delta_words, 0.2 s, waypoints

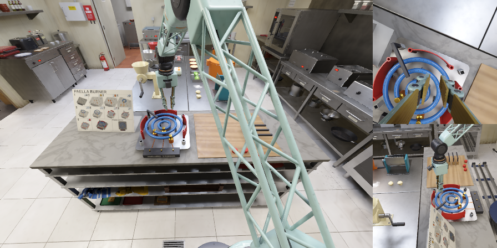R -122 556 810, -1 100 1, 96 1 28, 28. Camera 726, 0 67 75, 100 0 0

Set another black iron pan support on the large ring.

R right 54 down 1 near 11 tipnear 1 cw 10
